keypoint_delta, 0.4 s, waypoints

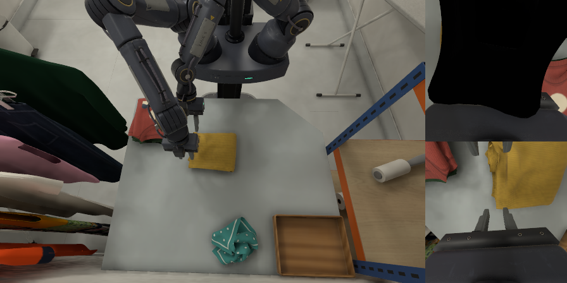R -108 733 287, 6 99 -9, 99 -7 -9, 31. L -96 734 402, 3 90 -42, -99 7 8, 34. Base. Camera 817, -2 91 42, 100 2 0

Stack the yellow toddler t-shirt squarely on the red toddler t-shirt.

R679503482449488501457509499 L678501473457494520456516519 B500500500
